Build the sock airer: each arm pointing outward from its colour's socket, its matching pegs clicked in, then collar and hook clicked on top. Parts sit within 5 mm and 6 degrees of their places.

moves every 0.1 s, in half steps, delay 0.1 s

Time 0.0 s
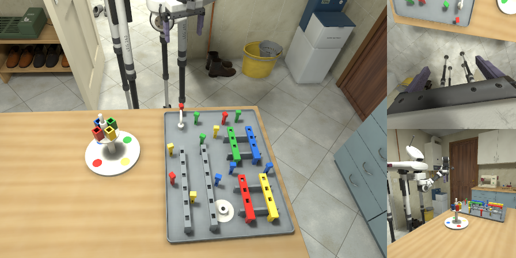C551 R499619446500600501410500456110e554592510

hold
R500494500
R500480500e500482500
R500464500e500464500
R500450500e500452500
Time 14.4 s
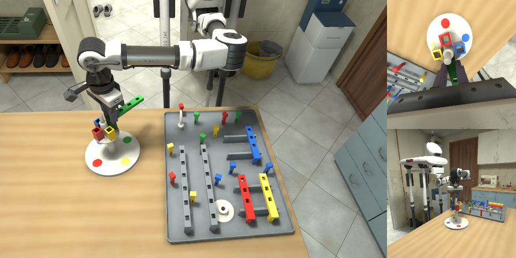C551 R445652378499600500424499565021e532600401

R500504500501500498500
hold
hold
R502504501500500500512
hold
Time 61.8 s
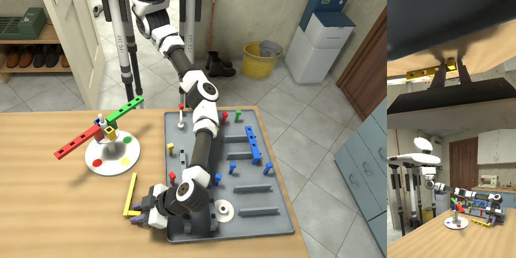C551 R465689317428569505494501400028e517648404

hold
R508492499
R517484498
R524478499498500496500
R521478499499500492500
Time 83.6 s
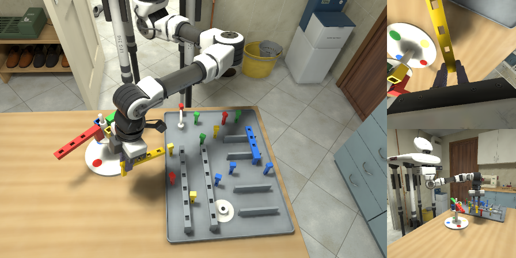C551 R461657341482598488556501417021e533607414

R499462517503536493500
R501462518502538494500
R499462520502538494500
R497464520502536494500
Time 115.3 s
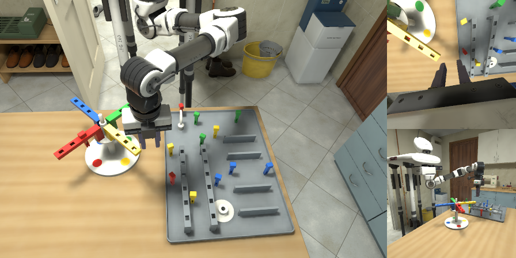C551 R481642346500600501597500522026e533591419

R550554489500460500500
R539564490500460500500
R532570492498462499500
R521576493498470499500
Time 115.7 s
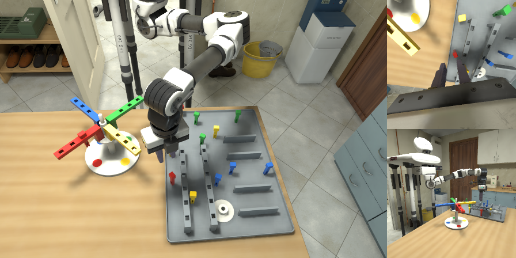C551 R491653344500600501587500549026e536595421

R512576497500478500500
R507560498500488500500
R501540498
R500520500
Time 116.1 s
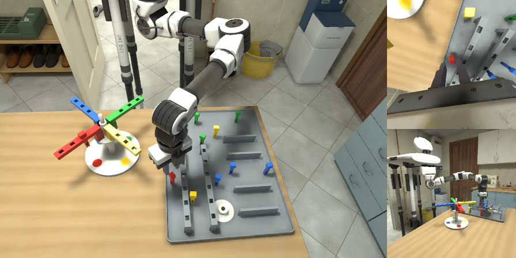C551 R493667343500600500580500560026e538601421

R500510500
R500504500
hold
hold
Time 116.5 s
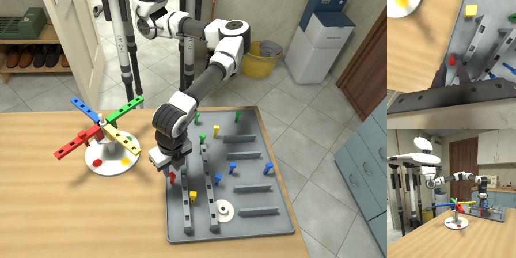C551 R493669343500600500580500560026e538602421

hold
R500504500502498501500
R501512498503498502500
R504520498507496503500
R505524497510496503500
R504526498
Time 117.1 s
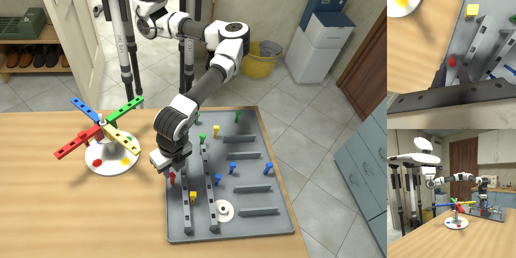C551 R494671343499600503579499561026e538604420

R500526500
R499516502
hold
hold
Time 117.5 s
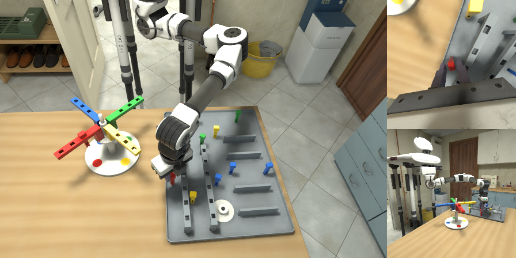C551 R494676343498600506578498562026e537607418

R500500500500500500474
hold
hold
hold
hold
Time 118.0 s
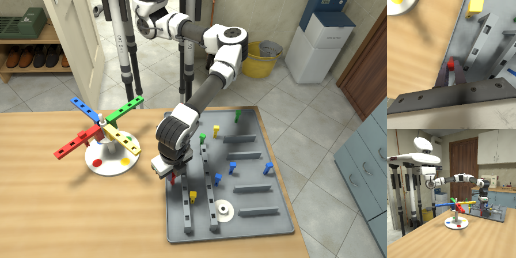C551 R494676343498600506578498562014e537607419

hold
R501486498
R501470498
R500444497500504500500
R498424496500510500500
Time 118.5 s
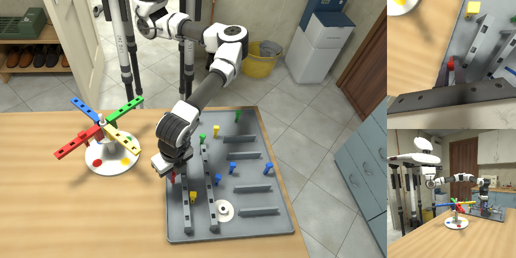C551 R494672342498600506578498562014e537605419

R494406495500520500500
R490400497500532500500
R481400498498538499500
R476406498498540499500
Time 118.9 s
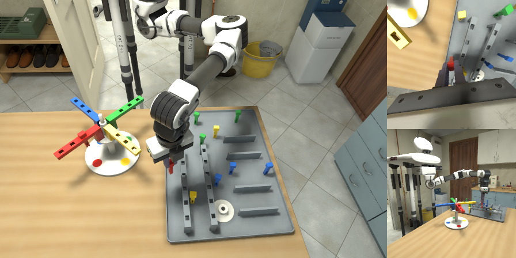C551 R493653342499600506588498548014e535597419

R468412502500540500500
R459416503500540500500
R447424506500540500500
R435434507499540502500
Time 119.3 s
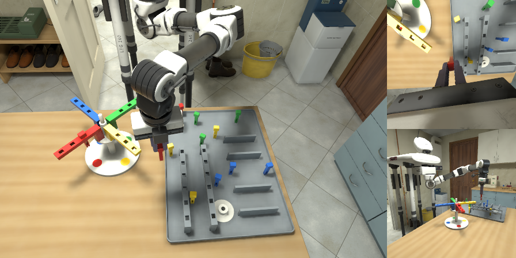C551 R485635342501600505598498521014e530589417

R426446510499540502500
R417458511500540500500
R410472513500540500500
R409486514500538500500
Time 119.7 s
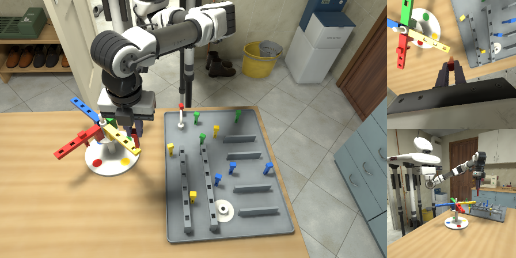C551 R469624344502600504600499492014e523584413

R408494516499538502500
R406498515499540502500
R405500516499540502500
R405502516499540502500
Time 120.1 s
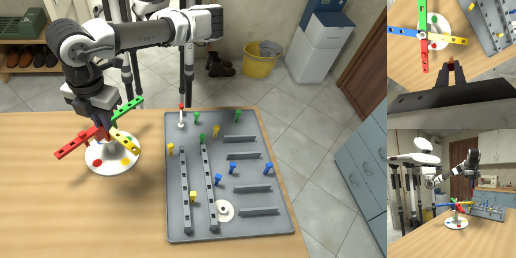C551 R450623347502600503593499464014e514583407

R405504516499538502500
R405512516500536500500
R413530515500528500500
R429544512502520501500e463528473
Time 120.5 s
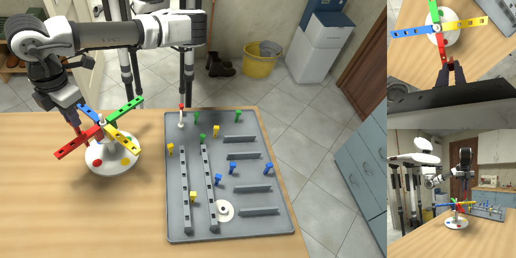C551 R430624351503600502581499441014e503584401

R458542508500510503500
R485534503
R499520502
R502510501500500500500
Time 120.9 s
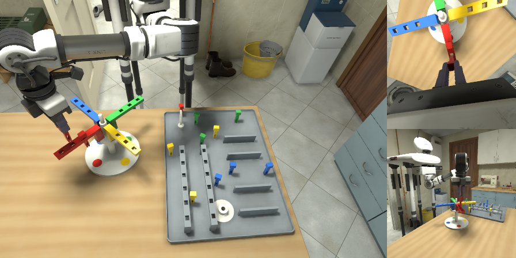C551 R423632352502600502577500436014e498589397

hold
hold
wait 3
R500506497504500495500
R500512497508500493500
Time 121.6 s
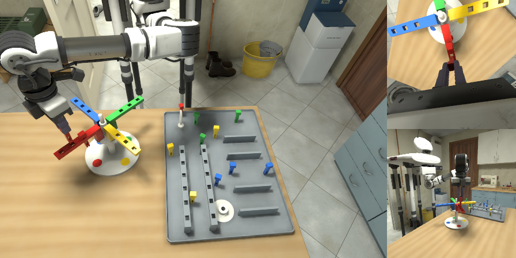C551 R423633352502600502577500436014e498589397

R500518497507500495500
R501520498
R500514500
hold
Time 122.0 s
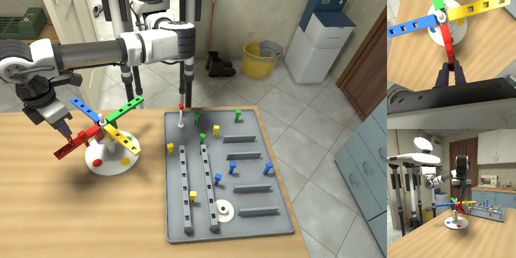C551 R423636352505600506577500436014e496591395

R500500500
hold
hold
hold
R500520500
